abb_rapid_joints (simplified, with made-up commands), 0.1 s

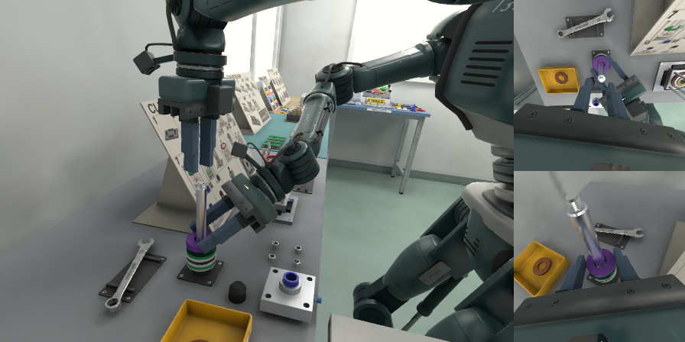R joints 72 -8 -110 69 13 -42 -93, 531 207 855, 68 50 -54, 59 -80 1, 47. L joints 100 37 -104 83 98 -84 -154, 535 212 988, 1 1 -100, -30 -95 -2, 25. Torso joints 412. Base. Camera 376 608 1143, 16 -92 -37, -98 -20 7
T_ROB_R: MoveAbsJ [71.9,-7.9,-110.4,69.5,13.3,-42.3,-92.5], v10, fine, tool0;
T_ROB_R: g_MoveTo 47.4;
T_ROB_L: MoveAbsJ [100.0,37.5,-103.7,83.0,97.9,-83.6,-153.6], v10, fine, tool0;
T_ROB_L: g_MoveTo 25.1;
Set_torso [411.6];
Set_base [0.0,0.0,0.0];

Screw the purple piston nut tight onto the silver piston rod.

T_ROB_R: MoveAbsJ [72.0,-7.9,-110.4,69.6,13.3,-42.3,-92.5], v10, fine, tool0;
T_ROB_R: g_MoveTo 37.4;
T_ROB_L: MoveAbsJ [99.2,37.4,-104.2,84.1,97.2,-82.3,-157.4], v80, fine, tool0;
